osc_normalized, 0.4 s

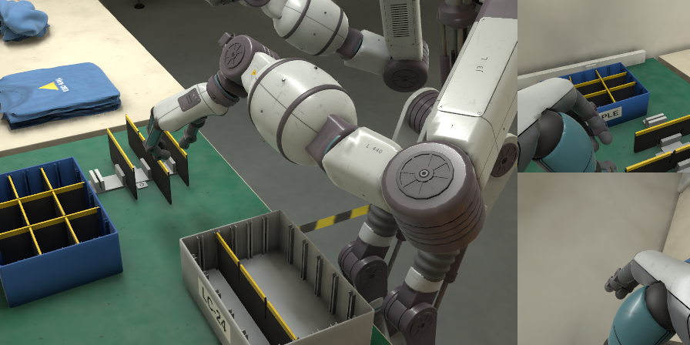R 439 -477 381, 91 41 6, 42 -91 0, 119, tips 21 -14 152, 30 130 154, 6 130 155. L 533 -126 176, -1 -43 -90, -100 2 0, 23, tips 21 -36 153, 30 -80 155, 6 -80 154. Camera 888 953 812, -38 -76 -53, -89 45 0

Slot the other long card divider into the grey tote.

[0.000, 0.000, 0.000, 0.000, 0.000, 0.000, -1.00, 0.000, 0.000, 0.000, 0.000, 0.000, 0.000, 0.000, 0.000, 0.000, 0.014, -0.575, -0.005, 0.011, 0.001, 0.012, 0.61, 0.000, 0.000, 0.000, 0.000, 0.000, 0.000, 0.000, 0.000, 0.000]
